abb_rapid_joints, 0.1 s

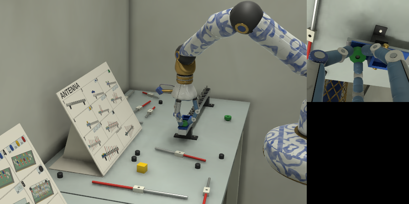R joints -26 49 -52 100 47 55 62, 529 -85 86, 0 0 -100, -29 -96 0, 21, tips 0 -17 145, 15 7 145, -18 11 146. Torso joints 593. Base. Camera 198 1488 713, 26 -91 -33, -96 -28 2
MoveAbsJ [-26.4,49.5,-51.9,100.5,46.9,54.7,61.9], vmax, fine, tool0;
g_MoveTo 20.5;
Set_thumb [0.0,-17.1,145.3];
Set_index [15.2,6.8,145.4];
Set_middle [-17.7,11.2,145.9];
Set_torso [593.3];
Set_base [0.0,0.0,0.0];

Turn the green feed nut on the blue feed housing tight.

MoveAbsJ [-26.6,49.2,-52.2,100.8,46.9,54.7,62.3], vmax, fine, tool0;
g_MoveTo 0.0;
Set_thumb [0.5,-9.3,141.3];
Set_index [1.7,3.9,138.5];
Set_middle [-6.4,0.9,138.4];
Set_base [-0.1,-0.1,0.0];
